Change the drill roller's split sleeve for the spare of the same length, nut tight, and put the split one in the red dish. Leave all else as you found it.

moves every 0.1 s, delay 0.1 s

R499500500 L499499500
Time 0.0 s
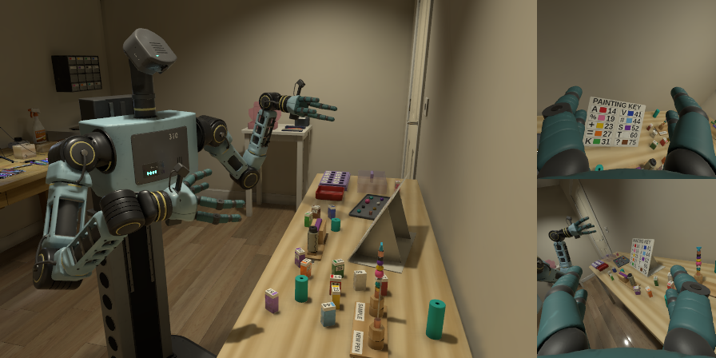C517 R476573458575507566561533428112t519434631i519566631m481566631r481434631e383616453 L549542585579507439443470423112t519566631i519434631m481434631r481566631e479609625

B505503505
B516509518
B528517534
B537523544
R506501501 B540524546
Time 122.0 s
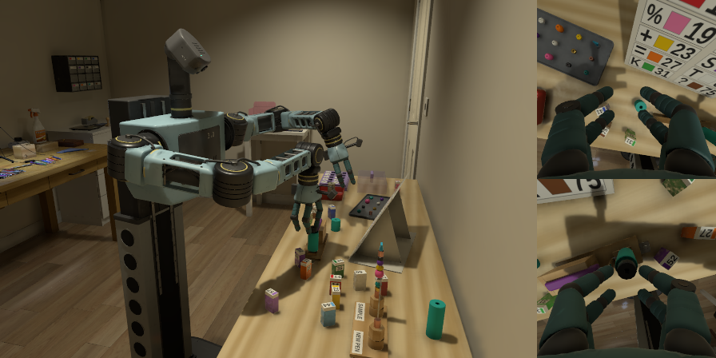C517 R531622528500600500448500414031t519476631i519524632m481524631r481476631e481570470 L571603582534594496490500401034t519525631i519475631m481475631r481525631e511559648

hold
hold
Rt500507500i500493500m500495501r500505501
Rt500513500i500487500m500489501r500511501
R499500498m500489500r500512500
R499500498500502500500t500501500i500499499m500494500r500506500
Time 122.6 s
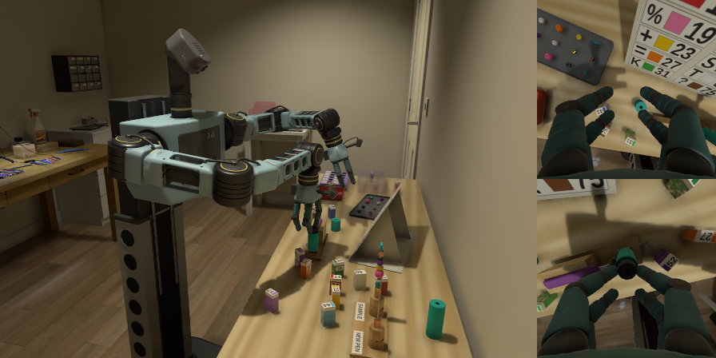C517 R532622528500600500449500414019t519483632i519519633m481516631r481485632e481570470 L571603582534594496490500401034t519525631i519475631m481475631r481525631e511559648

R500500499500507500500t500504498i500494498m500498499r500502499
R501500501500515500500t500513495i500481493m500488495r500512495
R502500503500528500500t500521491i500470486m500477488r500523488
R503500504500539500500t500526487i500462478m500470481r500530481
R505500504500550500500m500477485r500523485e501506510
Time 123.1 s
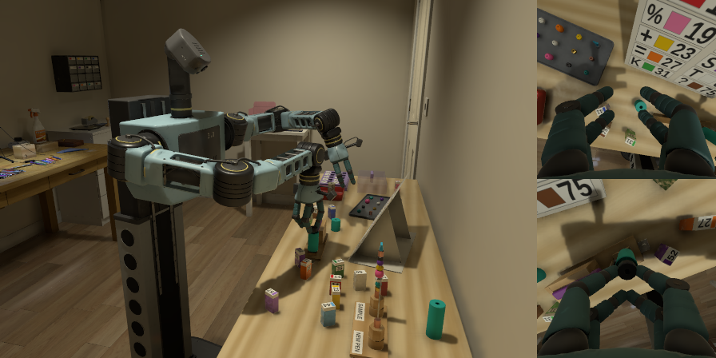C517 R532622528500600500431499428017t519484631i519518632m481506628r481495628e481570471 L571603582534594496490500401034t519525631i519475631m481475631r481525631e511559648

R507499504500556499500e501507511
R508499502500559499500
R508499501500560499500
R508499499500560500500
R507499498500561500500
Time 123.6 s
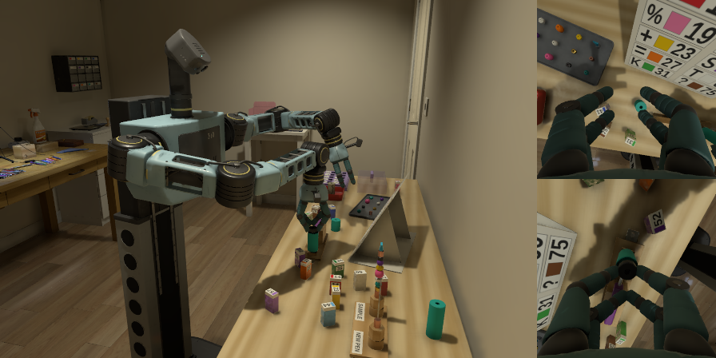C517 R536622529500600500400500506017t519485631i519518632m481505627r481495628e482572475 L571603582534594496490500401034t519525631i519475631m481475631r481525631e511560648

R507499496500561499500
R506500495500560499500
R505500494500556499500
R504500493500552500500
R502500494500545500500
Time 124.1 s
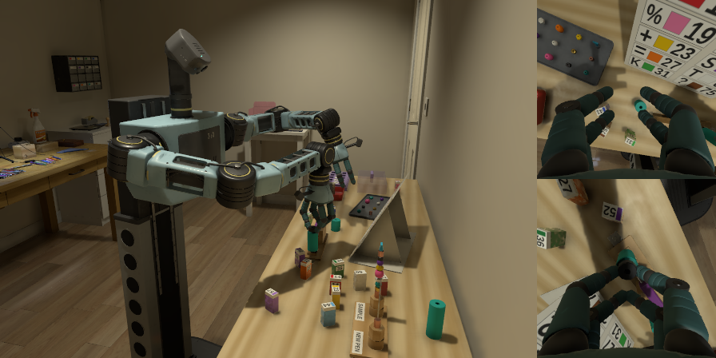C517 R540622527500600500449500586017t519485631i519518632m481505627r481495628e482573477 L571603582534594496490500401034t519525631i519475631m481475631r481525631e511560648

R501500495500538500500
R500500496500530499500
R499500497500524499500
R499500497500519500500
R499500498500515500500
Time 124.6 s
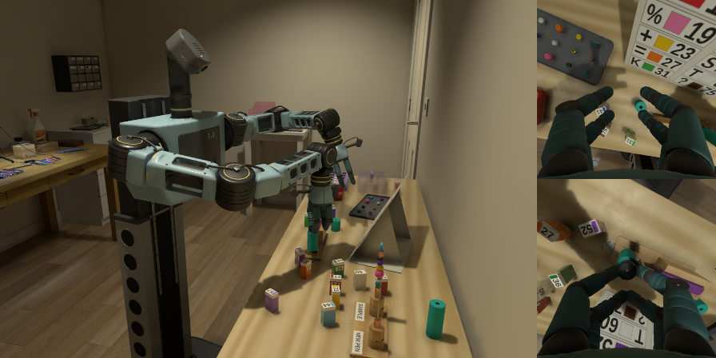C517 R540622525500600500492500600017t518485631i519518632m481505627r481495628e482574476 L571603582534594496490500401034t519525631i519475631m481475631r481525631e511560648

R499500499500509500500
hold
hold
hold
Rt501519492i499470485m500483490r500517490
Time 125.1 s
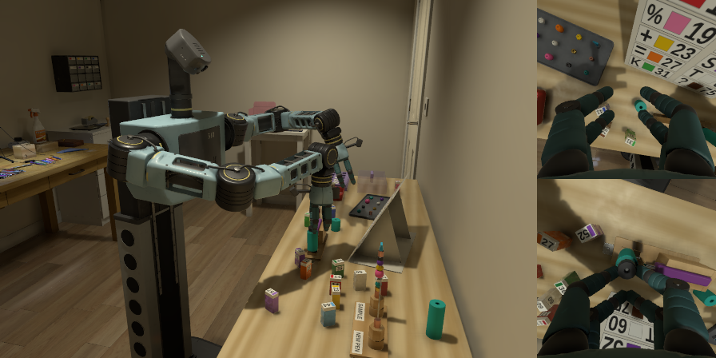C517 R541622525500600500500500600017t518485631i519518632m481505627r481495628e482574476 L571603582534594496490500401034t519525631i519475631m481475631r481525631e511560648

Rt500507498i500489497m500494497r500506497
Rt500499500i500501500m500501500r500499500
Rt500497500i500503500m500503500r500497500
R498499500t500496499i500505499m500505500r500495500
Rt500484499i500516499m500519502r500480502
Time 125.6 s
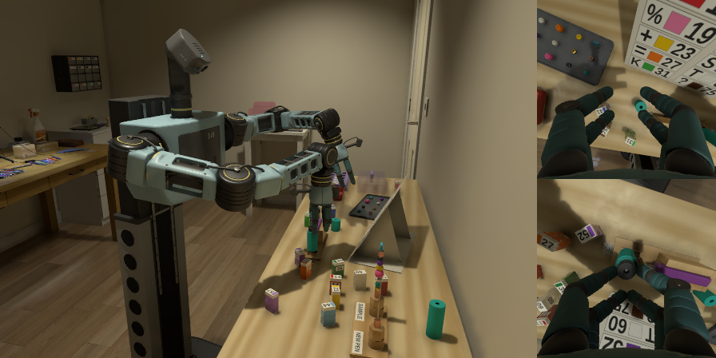C517 R540622525500600500500500600024t518481631i519521632m481509628r481492628e482574476 L571603582534594496490500401034t519525631i519475631m481475631r481525631e511560648

Rt501473498i500521499m500529503r500471503
Rt501481499i500516499m500526502r500474502
Rt501492500m500517501r500483501
Rt500501501
Ri500501500m500504500r500496500
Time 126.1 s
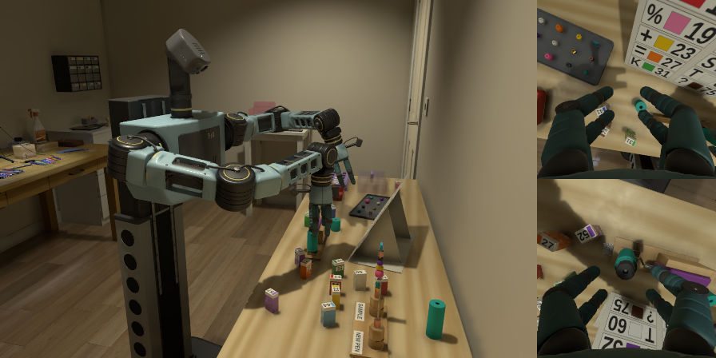C517 R540622525500600500500500600065t519458631i519540631m481537631r481463631e482574476 L571603582534594496490500401034t519525631i519475631m481475631r481525631e511560648

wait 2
R498498500r500499500
R498496500
R498486499
R498476499
R493464497501500498500e501482490
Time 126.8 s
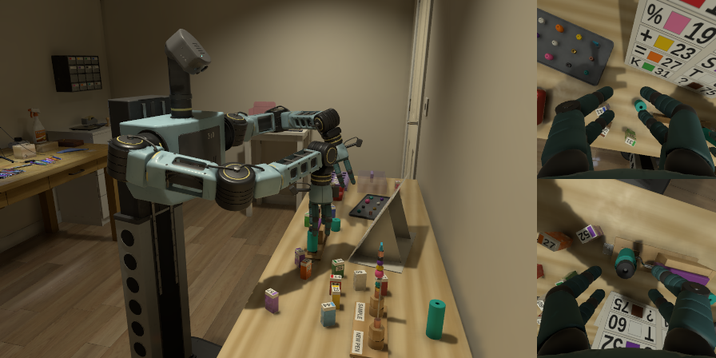C517 R540619525500600500500500600064t519460631i519540631m481539631r481461631e482573476 L571603582534594496490500401034t519525631i519475631m481475631r481525631e511560648

R485458496501500495500
R469460491503500491500
R454466486504500487500
R445473483505500485500
R444478483505500485500
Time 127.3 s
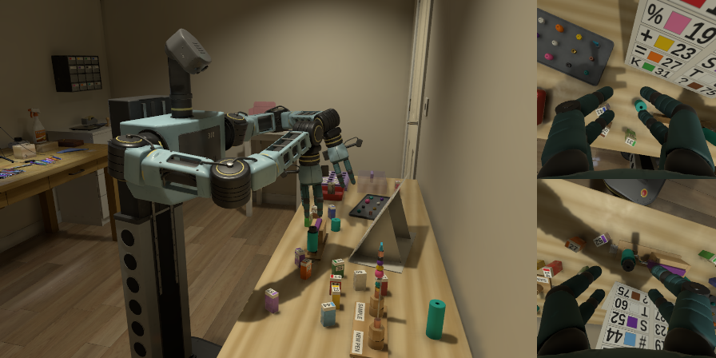C517 R530603522513599504500496600064t519460631i519540631m481539631r481461631e477570459 L571603582534594496490500401034t519525631i519475631m481475631r481525631e511559648

R453484486504500488500
R465489490503500491500
R480494494
hold
hold
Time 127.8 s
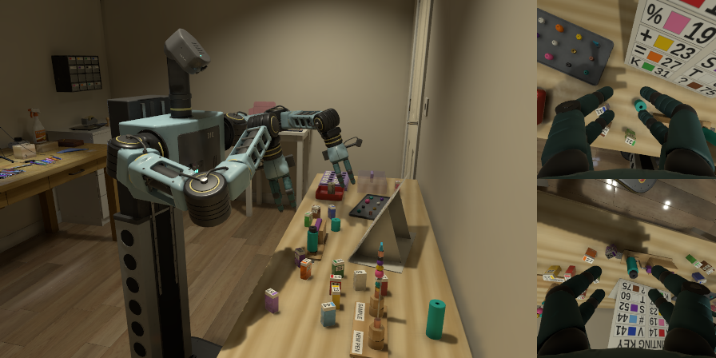C517 R514597517529595508499492600064t519460631i519540631m481539631r481460631e470572448 L571603582534594496490500401034t519525631i519475631m481475631r481525631e511559648

hold
hold
hold
hold
hold
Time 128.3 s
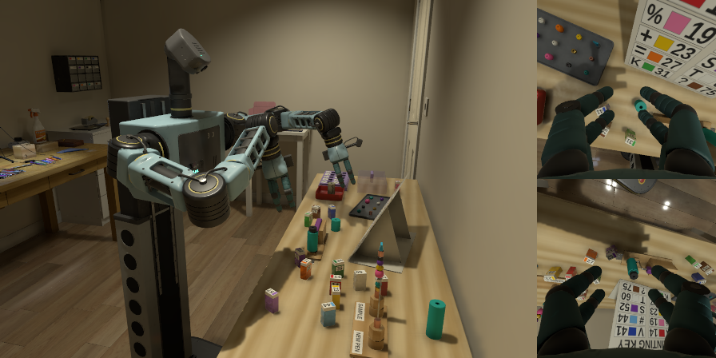C517 R514597517528596509499491600064t519460631i519540631m481539631r481460631e469572447 L571603582534594496490500401034t519525631i519475631m481475631r481525631e511559648

hold
hold
hold
hold
hold
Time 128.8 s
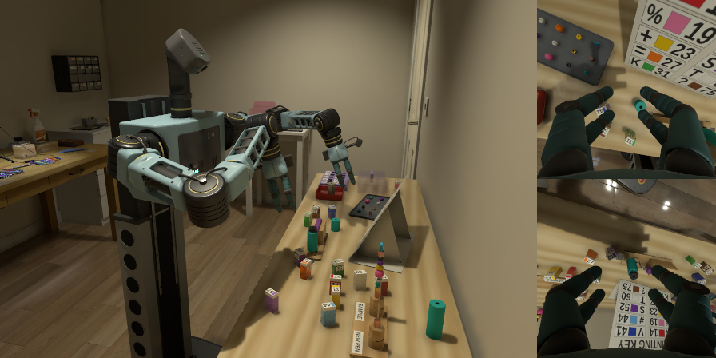C517 R514597517528596508499491600064t519460631i519540631m481539631r481460631e469572447 L571603582534594496490500401034t519525631i519475631m481475631r481525631e511559648

done
